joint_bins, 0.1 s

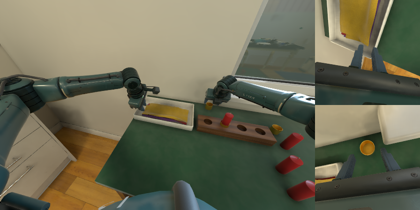R joints 87 24 -100 57 -108 55 -134, 709 -204 69, 52 -3 -85, -8 -100 -1, 61. L joints 89 43 -91 101 71 -75 -34, 546 174 109, 38 -4 -93, -92 7 -38, 21. Torso joints 312. Base. Camera 114 16 482, 77 15 -62, 19 -98 0

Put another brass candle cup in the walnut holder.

127 127 128 126 128 127 127 134 128 128 128 128 128 128 128 49 128 128 128 128
